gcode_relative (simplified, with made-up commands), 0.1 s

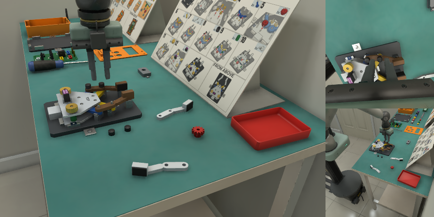R 550 229 73, 0 0 -100, 99 -16 0, 21. Camera 410 -401 363, 38 77 -52, 90 -43 3

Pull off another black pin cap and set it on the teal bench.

G91 G1 X0.0 Y0.2 Z-3.5
